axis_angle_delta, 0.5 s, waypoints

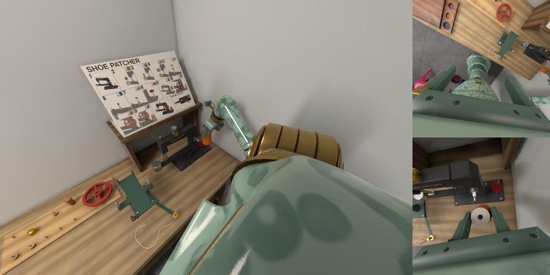R 361 -558 983, 43 -3 -90, -14 -99 -4, 44. L 410 38 1367, 0 0 -100, 0 -100 0, 110. Base. Head -60 42. Camera 86 -73 1450, 37 -64 -67, -87 -50 0

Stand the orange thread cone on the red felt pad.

right position: 8.1 -8.2 -4.7; rotation: 0.15 -0.96 0.25 0.5; gripper: 3.2
left position: 0.0 0.0 0.0
base: 0.0 0.0 0.0
